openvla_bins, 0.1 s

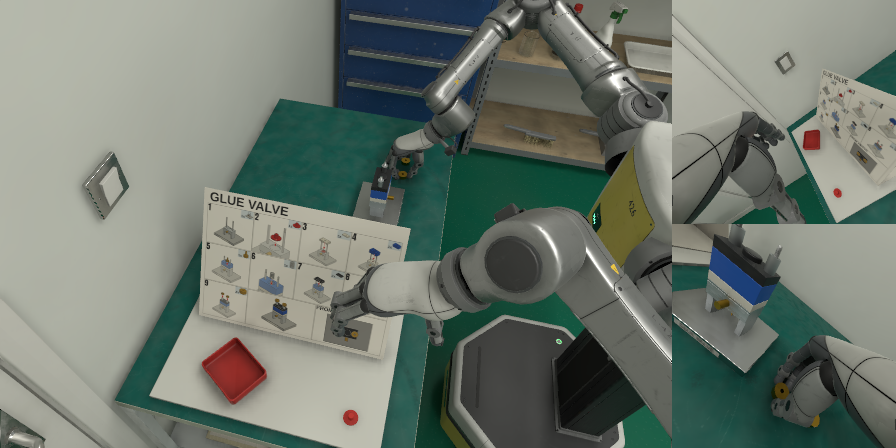R 193 -145 1364, -2 65 76, -99 -13 8, 19, tips 15 31 134, 27 67 136, 6 67 135, -11 46 60. L 71 127 613, -2 64 77, 97 19 -14, 104, tips 9 10 133, 25 -112 135, 7 -113 135, -11 -113 131. Base. Camera 963, 2 -64 -77

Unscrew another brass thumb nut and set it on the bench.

128 128 128 128 128 128 56 127 125 128 128 130 128 128 130 128 128 128 128 128 128 128 128 128 128 255 128 128 128 128 128 128 128 128 128 128 128 128 128 128 128
